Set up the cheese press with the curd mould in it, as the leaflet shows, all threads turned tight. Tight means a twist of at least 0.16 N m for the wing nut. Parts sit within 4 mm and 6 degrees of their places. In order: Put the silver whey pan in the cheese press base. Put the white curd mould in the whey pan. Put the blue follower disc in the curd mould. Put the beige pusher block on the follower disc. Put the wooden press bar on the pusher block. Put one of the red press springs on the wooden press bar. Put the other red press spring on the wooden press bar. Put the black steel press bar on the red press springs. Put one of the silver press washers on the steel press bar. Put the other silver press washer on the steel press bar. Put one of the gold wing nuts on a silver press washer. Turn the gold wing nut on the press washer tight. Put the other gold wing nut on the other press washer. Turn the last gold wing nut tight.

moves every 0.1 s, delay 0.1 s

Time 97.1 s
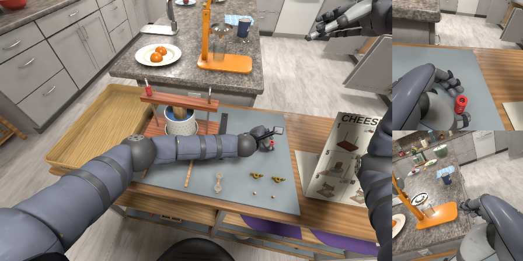C551 R579538361433557546557500582096t515488623i521606624m504606625r487607622l472604602e610586290 L580638346570571497496500400033t515477624i523429625m506429626r490460566l478461560e468591305 E502551

Lt500496500i500505500m500506500
Li500505500m500506500
Lt500497500i500505500m500506500
Lt500497500i500505500m500506499
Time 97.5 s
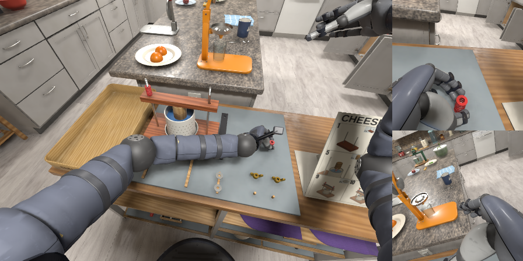C551 R579538361433557546557500582096t515488623i521606624m504606625r487607622l472604602e610586290 L580638346570571497496500400021t515472624i523436625m506437626r490460566l478461560e468591305 E502551

Lt499496500i500505500
Lt500499500i500501500m500502499
Lt500495499i500501499m500503499r500500499l501500499
Lt501492497i500502498m500504498r500500497l501500497
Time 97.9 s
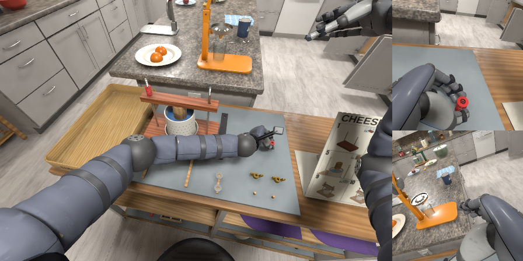C551 R579538361433557546557500583096t515488623i521606624m504606625r487607622l472604602e610586290 L580638346571571497496500400015t515472625i524441626m507441626r490460566l478461560e468591305 E502551

Lt500492498
Lt500491498i499504499m499505498r500500497l501500497
Lr500500497l501500498
Li499505499l501500498
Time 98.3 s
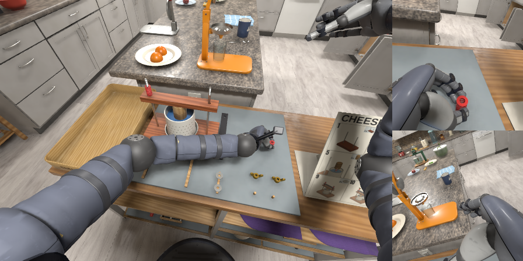C551 R579538361433557546557500583096t515488623i521606624m504606625r487607622l472604602e610586290 L580638346570571497496500400014t516470624i524441625m507442625r490460563l479461557e468591305 E502551

L500498500r500500497l500500498
L499491500t500491498l500500498
L499481500r500499497l500500498
L497469501l500499498e493484510
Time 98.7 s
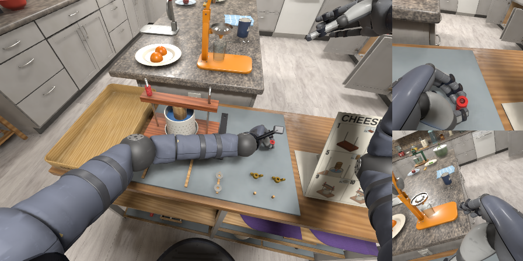C551 R578538361433557546557500582096t515488623i521606624m504606625r487607622l472604602e609586290 L580636346571571497497500400013t515470624i524441625m506442625r490460560l479461554e467591306 E502551

L494460501t501490497r500499498e489478513
L488455503l500499499e484476514
L483453504r499499499l500499499e480475514
L479453504t501489497i499506498m500505498e477475513
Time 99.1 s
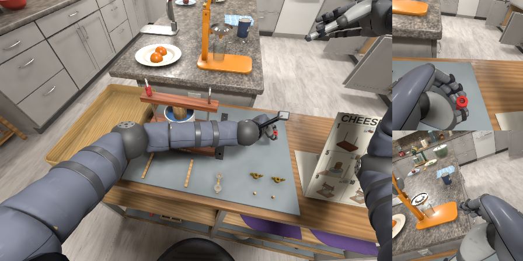C551 R579538361432557546557500583096t515488623i521606624m504606625r487607622l472604602e609586290 L577621347571571497497500400013t515469624i524441625m506442625r490459557l479460552e463583311 E502551

L476454505l500499499e475475511
L473457505r500499499e473475509
L471458505e471475507
L469460505e470476505
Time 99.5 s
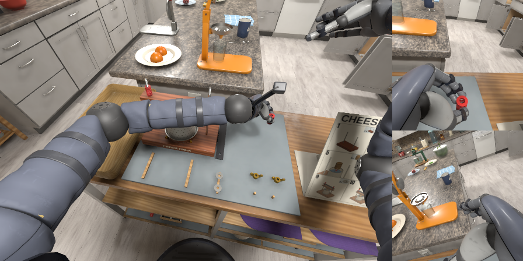C551 R579538361432557546556500583096t515488623i521606624m504606625r487607622l472604602e610586290 L567601349571571498497500400012t515469624i524441625m506442625r490458557l478459551e452572316 E502551

L467461506e469476503
L464463506e466479500
L462465505e464481497
L461468505e465481495
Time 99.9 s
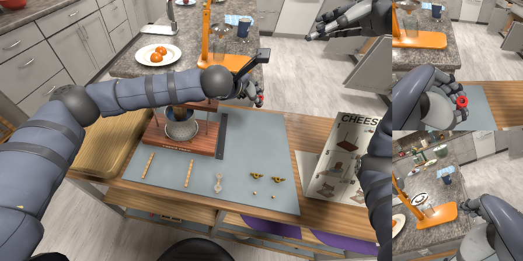C551 R579538361432557546556500583096t515488623i521606624m504606625r487607622l472604602e610586290 L552583352571571498497500400012t515469624i524441625m506442625r490458556l478458551e438561317 E502551

L459470505e462483492
L457473505e461487489
L455476504e463488487
L456483503e464491485
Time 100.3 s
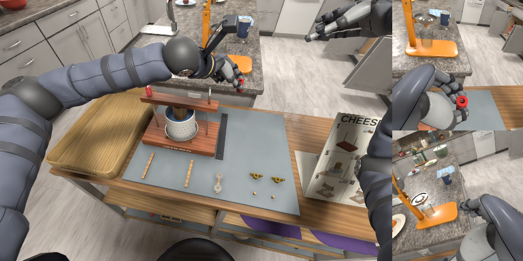C551 R579539361432557546556500583096t515488623i521606624m504606625r487607622l472604602e610586289 L534570354571571497497500400012t515469624i524441625m506442625r490458556l478458551e422555314 E502551

L460490503e467496484
L472500502e476501487
L483508501
L493508500
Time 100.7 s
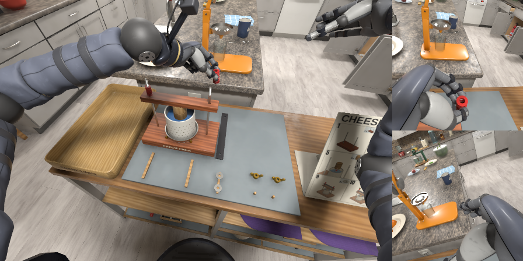C551 R579538361433557546556500583096t515488623i521606624m504606625r487607622l472604602e610586290 L518565355571571497497500400012t515469624i524441625m506442625r490458556l478458551e408552307 E502551

hold
hold
L500499500
hold
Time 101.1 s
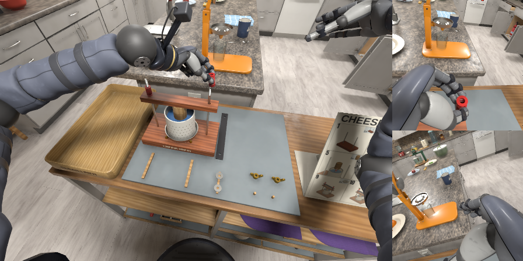C551 R579538361433557546557500582096t515488623i521606624m504606625r487607622l472604602e610586290 L515568355571571497496500400012t515469624i524441625m506442625r490458556l478458551e406554306 E502551

hold
L500500501501500503500
L500501501502500506500
L500501500502500507500
L500502500502500507500
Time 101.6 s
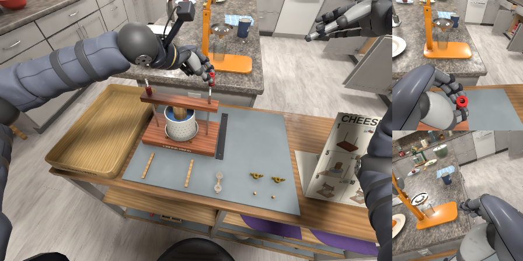C551 R579538361433557546557500582096t515488623i521606624m504606625r487607622l472604602e610586290 L515568355567574498497501400012t515469624i524441625m506442625r490458556l478458551e407552307 E502551

L500503500
L500505500
L500505500
L500504500
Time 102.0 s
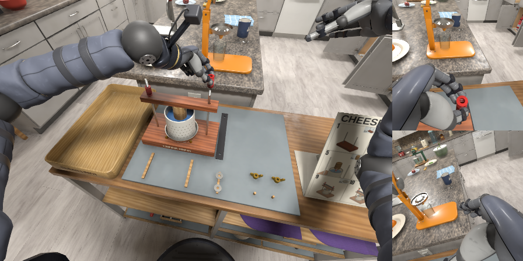C551 R579538361433557546557500582096t515488623i521606624m504606625r487607622l472604602e610586290 L515569355563578500496502400012t515469624i524441625m506442625r490458556l478458551e408551308 E502551

L500503499
L500503499
L500504500
L500504500
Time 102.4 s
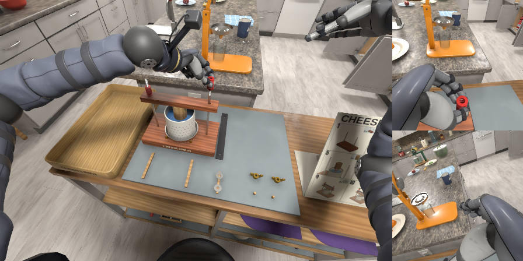C551 R579538361433557546557500583096t515488623i521606624m504606625r487607622l472604602e610586290 L515571355563578500496502400012t515469624i524441625m506442625r490458556l478458551e408552307 E502551

hold
hold
hold
L500506500
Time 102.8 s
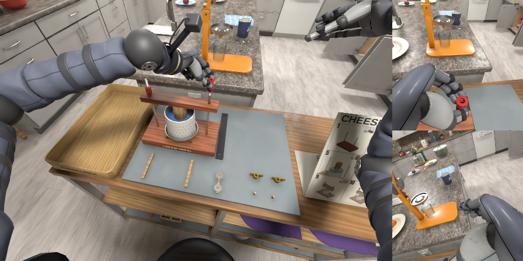C551 R579538361433557546557500583096t515488623i521606624m504606625r487607622l472604602e610586290 L515572355563578500496502400012t515469624i524441625m506442625r490458556l478458551e408553307 E502551

L500512500
L500517500
L500519500e500508499
L500520500500500501500e499507499
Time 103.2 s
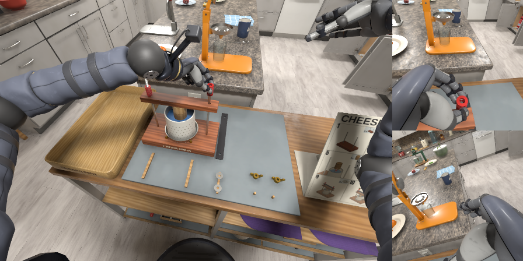C551 R579538361433557546557500583096t515488623i521606624m504606625r487607622l472604602e610586290 L515578355563578500496502400012t515469624i524441625m506442625r490458556l478458551e408556307 E502551

L500518500e499507499
L500515500
L500511500
Lm500504499r500499500
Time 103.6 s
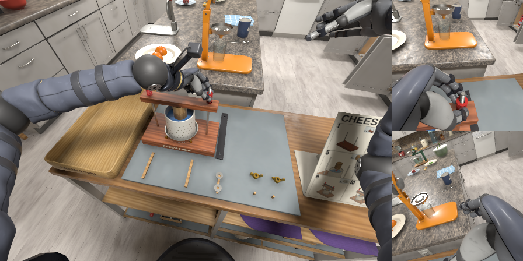C551 R579538361433557546557500583096t515488623i521606624m504606625r487607622l472604602e610586290 L515585356562578499496502400012t515469624i524441625m506442625r490458556l478458551e408559307 E502551

hold
L499500500
hold
hold
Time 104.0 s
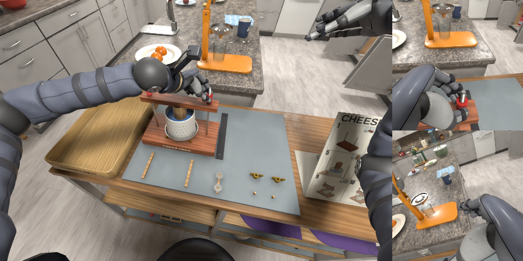C551 R579538361433557546557500583096t515488623i521606624m504606625r487607622l472604602e610586290 L515586356562578500496502400012t515469624i524441625m506442626r490457556l478458551e407559307 E502551

hold
Lt501494499i499503499m500502499
Lt499500500i500501500m500501500
Lt500501500i500498500m500498500
Lt500503500i500497500m500497500
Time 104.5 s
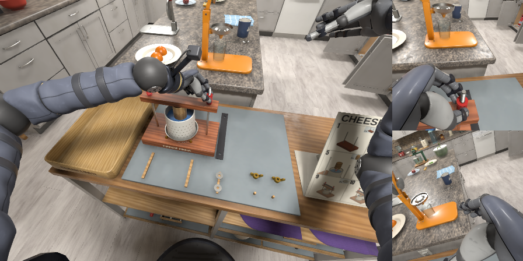C551 R579538361433557546557500582096t515488623i521606624m504606625r487607622l472604602e610586290 L515586356562578500496502400014t515470624i524441625m506442626r490457556l478458551e407559307 E502551

Lt500503500i500496500m500496500
Lt500508500i500492500m500489500r500501502l500501501
Lt500506500i500491500m500489500r500500504l501503503
Lt500503500r500502506l501502505
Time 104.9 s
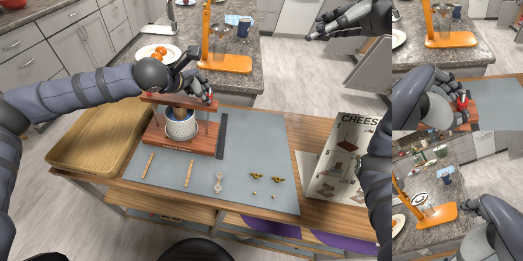C551 R579538361433557546557500583096t515488623i521606624m504606625r487607622l472604602e610586290 L515586356562578500496502400023t515474624i524436625m506437626r490457557l478459551e407559306 E502551

Lr500501503
Lr500500502l500500502
Lr500500502l500500502
hold
Lr500500502
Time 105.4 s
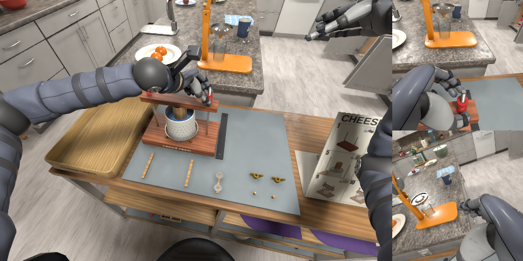C551 R579538361433557546557500583096t515488623i521606624m504606625r487607622l472604602e610586290 L515586356562578500496502400033t515477624i524429625m506428626r490459563l479461557e407559306 E502551

Lr500500502l500500502
hold
Rt505503501i500503499 Lr500501501
Rt534524502i501513494m500508499r500503499 Lr500501501l501500501
Rt557554489i503522488m500522495r499512496l498504497
Rt553580469i505532477m500535486r497525488l494507495
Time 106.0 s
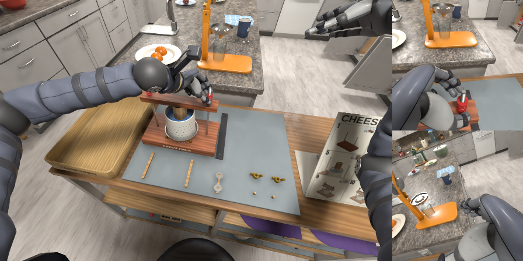C551 R579538361433557546557500582096t535499625i522613621m504611625r487608621l472604602e610586290 L515586356562578500496502400033t515477624i524429625m506428626r490459565l479461559e407559306 E502551

Rt516589453i505526479m500532484r496528484l491513489
Rt486567461m501521486r497520486l490516486
Ri501504495m501510491r498510491l493511489
Rt489510496i499497503m500503496r499504496
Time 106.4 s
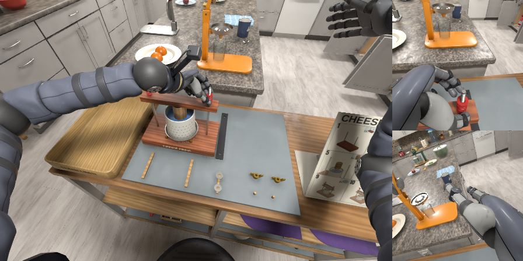C551 R579538361433557546557500582034t567596579i527642599m504647608r484638605l463617592e610586290 L515586356562578500496502400033t515477624i524429625m506428626r490459566l479461559e407559306 E502551

Rt496495505i493477519m499480512r500493506l499501499
Rt494480511i490445528m499433517r502455519l502480511
Rt484467511i492421522m501402486r505413500l510440509
Rt472457502i497430507m502420459r506414462l516424480
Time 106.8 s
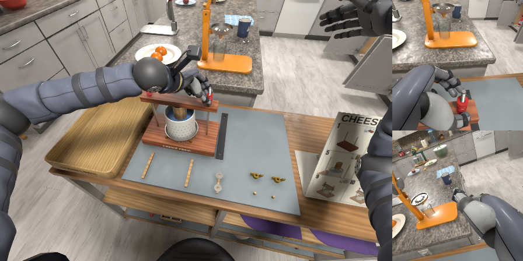C551 R579538361433557546557500582001t555589586i518606624m503605624r484612619l462607599e610586290 L515586356562578500496502400033t515477624i524429625m506428626r490459566l479461559e407559306 E502551

Rt471462495m502461457r505448446l512445459
Rt479477493r502485461l509479461
Rt490488497i500495499
Rt496497497i501495499m500499495l501500494
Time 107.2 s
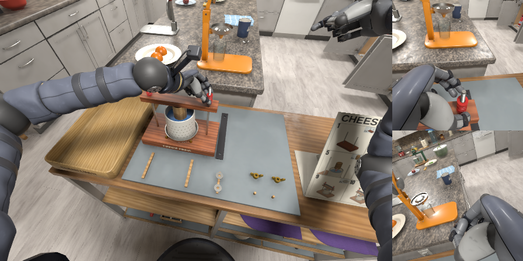C551 R579538361433557546557500582000t525548583i517551625m506544579r490541568l477539563e610586290 L515586356562578500496502400033t515477624i524429625m506428626r490459566l479461559e407559307 E502551

R497505499t498498498i500498500 L498497500
R493513497499498498500t499498499i500498499 L493491500
R488524494498496496500t499499499 L488483500
R483533492498494495500t499499499 L484475502500500498500
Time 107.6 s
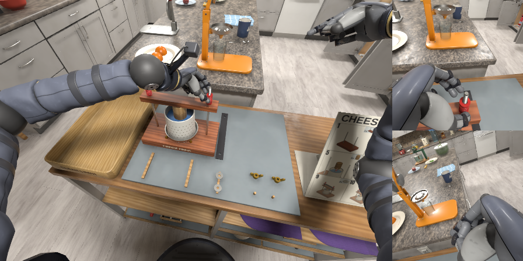C551 R576542360433559544555499584000t522544581i517547624m506543575r490540566l478539560e609587289 L513583356562578500496502400033t515477624i524429625m506428626r490459566l479461559e406559306 E502551

R479539491498493495500 L485468506499501497500
R478542490497493494500 L489462512499502496500
R478544490497493494500i500502501 L493462515499502495500e499482500
R477545490497493494500i500502501 L495465515499501495500
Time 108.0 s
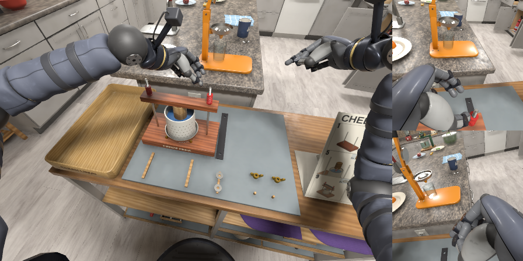C551 R568560356434567536546498589000t521543580i518545624m506543575r490540566l478539560e608597282 L508569359566575498495502400033t515477624i524429625m506428626r490459566l479461559e403553304 E502551

R477545489497493494500 L496471512499501496500
R477544489497493493500 L496479508499501497500
R477544490497493493500 L497488505
R477544490498493494500 L499495502
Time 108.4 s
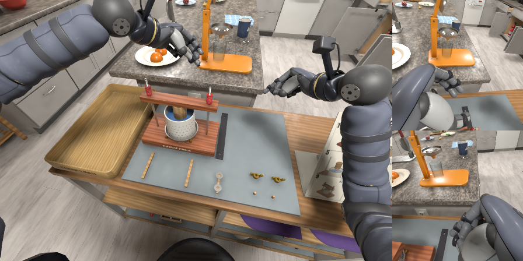C551 R557580351438574526536498593000t521544580i518547624m506543575r490540566l478539560e606607273 L506557364570571496493500400033t515477624i524429625m506428626r490459566l479461559e403548304 E502551

R477544490498492494500
R477544489497492494500
R477544489497493494500
R477544490497493494500
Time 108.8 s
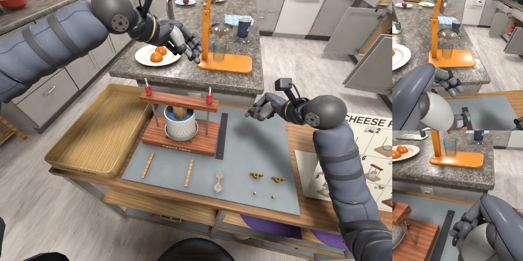C551 R547600346443580516525499597000t521544580i518547624m506543575r490540566l478539560e604614264 L506556364570571496493500400033t515477624i524429625m506428626r490459566l479461559e403548304 E502551

R477545490497493493500
R477545490497493493500
R478543490498494494500
R480539490498494495500
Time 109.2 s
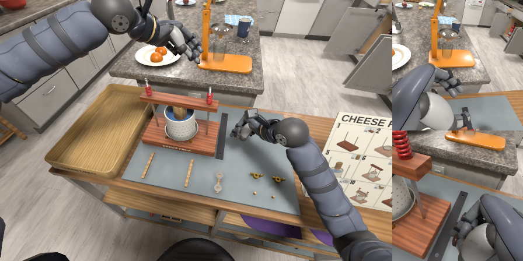C551 R537620341450586506515501599000t521544580i518547624m506543575r490540566l478539560e601619258 L506557364570571496493500400033t515477624i524429625m506428626r490459566l479461559e403548304 E502551

R483532492498495495500
R487524495499496496500
R492515497499498498500
hold
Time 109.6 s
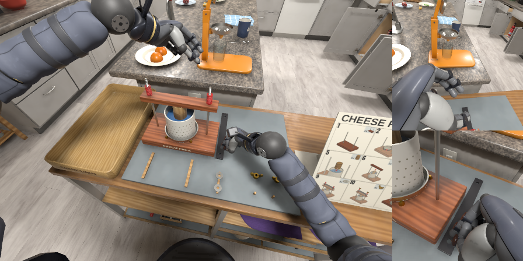C551 R531633338455590501508503600000t521544580i518547624m506543575r490540566l478539560e597622254 L506557364570571496493500400033t515477624i524429625m506428626r490459566l479461559e403548304 E502551

R500501499
hold
hold
R500505500
R500510500
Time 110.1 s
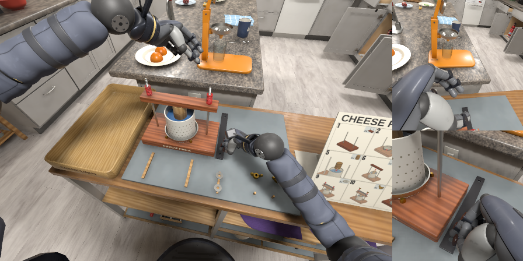C551 R530634337456590501508503600000t521544580i518547624m506543575r490540566l478539560e597622254 L506557364570571496493500400033t515477624i524429625m506428626r490459566l479461559e403548304 E502551

R500513500
R500514500
R500512500
R501509499
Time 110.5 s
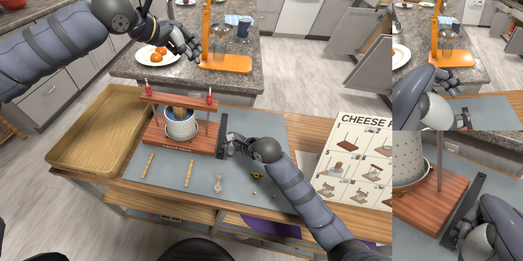C551 R531639337456590501508503600000t521544580i518547624m506543575r490540566l478539560e597623252 L506557364570571496493500400033t515477624i524429625m506428626r490459566l479461559e403548304 E502551

R504504498
R508503496500499500500i499501500
R512501495
R516501493i499502501
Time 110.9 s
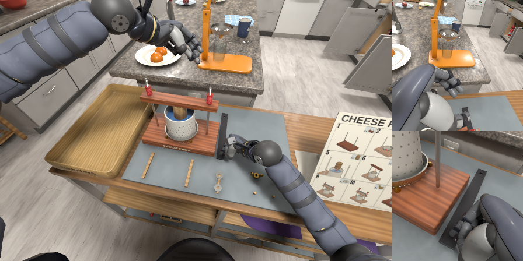C551 R532641337455589501507503600000t521544580i518547624m506543575r490540566l478539560e598623250 L506557364570571496493500400033t515477624i524429625m506428626r490459566l479461559e403548304 E502551

R520501492
R524501491
R526501490i499502501e523487485
R527502490i500501500
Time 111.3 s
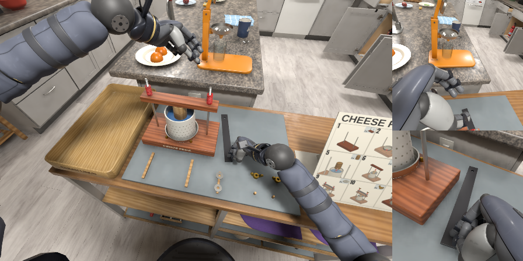C551 R540641333455589501507503600000t521544580i517548624m506543575r490540566l478539560e605620244 L506557364570571496493500400033t515477624i524429625m506428626r490459566l479461559e403548304 E502551

R528502490
R528502489
R528501490i499503501
R528501490
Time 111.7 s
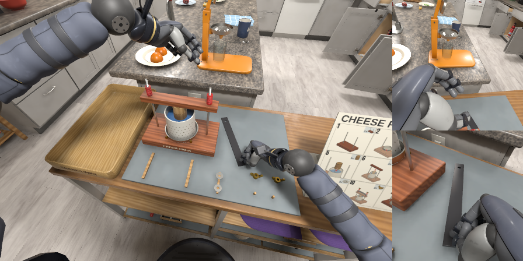C551 R552642329455589501507503600000t521544580i518546624m506543575r490540566l478539560e615614237 L506557364570571496493500400033t515477624i524429625m506428626r490459566l479461559e403548304 E502551

R527501490
R526502491i499503501
R523502492
R520502493i499503501
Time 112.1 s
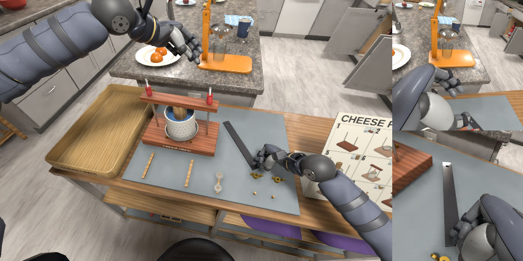C551 R563641325455589501507503600000t521544580i517548624m506543575r490540566l478539560e623607231 L506557364570571496493500400033t515477624i524429625m506428626r490459566l479461559e403548304 E502551

R516502494
R513502496
R508502497
hold
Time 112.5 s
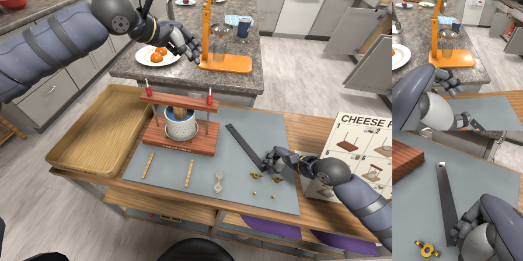C551 R570641323455589501507503600000t521544580i517549625m506543575r490540566l478539560e627601227 L506557364570571496493500400033t515477624i524429625m506428626r490459566l479461559e403548304 E502551

Ri500501500
hold
hold
Ri499503501 Lt500504501i500495502m500504497
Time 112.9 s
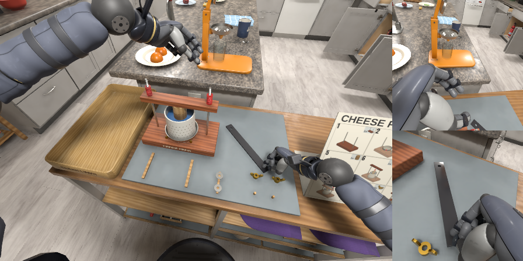C551 R570641323455589501507503600000t521544580i517549625m506543575r490540566l478539560e628600226 L506557364570571496493500400033t515477624i524429625m506428626r490459566l479461559e403548304 E502551

Ri499504501 Lt499514502i497483502m499518486
Lt500526501i496475501m499527468
Ri499503501 Lt500529498i492473497m500522458
Ri500499500 Lt501522496i494482496m501510465
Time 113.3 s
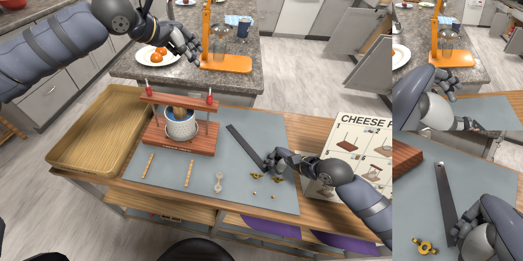C551 R570642323455589501507503600000t521544580i517549625m506543575r490540566l478539560e628600226 L506557364570571496493500400046t515491627i521413628m505447611r490459566l479461559e403548304 E502551

Ri500498500 Lt500511497i496491497m501502484
Lm500501494
Lm500500497
hold
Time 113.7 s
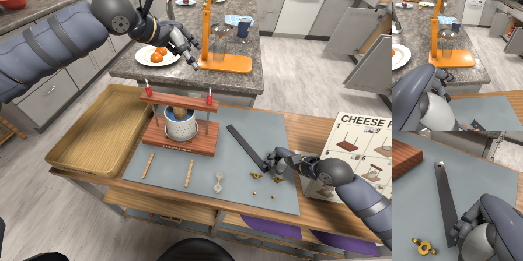C551 R570642323455589501507503600000t521544580i517548625m506543575r490540566l478539560e628600226 L506557364570571496493500400070t515511623i516395624m506457578r490459566l479461559e403548304 E502551

hold
R500501500
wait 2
R500492500i499502501 L510502499501502502500t500488502i499507502
R500483502 L521505498503506504500t500484500i499511501
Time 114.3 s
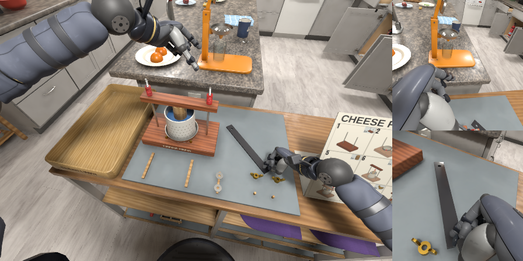C551 R570642323455589500507503600000t521544580i517546624m506543575r490540566l478539560e627601226 L506557364570571496493500400071t515512623i515394624m506457575r490459566l479461559e403548304 E502551

R501474509500501500500 L531511494505509507500t500485498i500511501
R502468518500502501500 L536517490506511509500t500489493i500511496
R503464526501503502500 L538522488506512509500t501489486i500512489
R503463530501503502500 L538527487506512510500t501490486i501514483
